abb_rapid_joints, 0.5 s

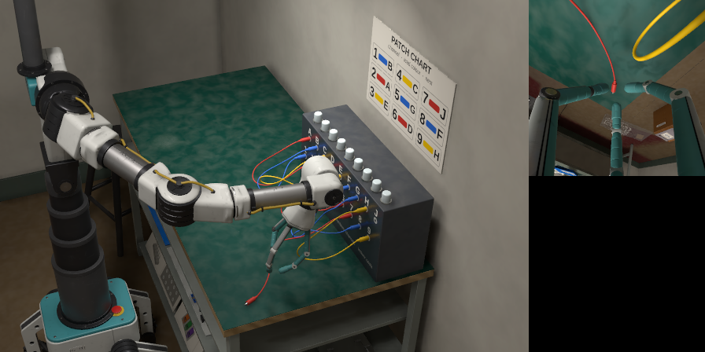R joints 69 62 -66 60 -104 112 -99, 464 -533 97, -41 -1 -91, 7 -100 -2, 28, tips 0 -20 199, 18 10 199, -18 10 199. Torso joints 366. Base. Camera -80 -1931 1489, 28 76 -59, 94 -35 0
MoveAbsJ [69.1,62.4,-65.8,59.6,-103.8,112.0,-99.5], vmax, fine, tool0;
g_MoveTo 27.8;
Set_thumb [0.0,-20.1,199.3];
Set_index [17.6,9.9,199.2];
Set_middle [-17.9,10.0,199.4];
Set_torso [366.1];
Set_base [0.0,0.0,0.0];

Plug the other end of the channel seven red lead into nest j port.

MoveAbsJ [61.8,69.3,-69.1,74.6,-105.1,103.2,-115.6], vmax, fine, tool0;
Set_thumb [0.0,-20.8,199.8];
Set_index [16.8,10.0,198.5];
Set_middle [-17.8,10.0,199.5];
Set_base [0.0,-0.1,0.0];
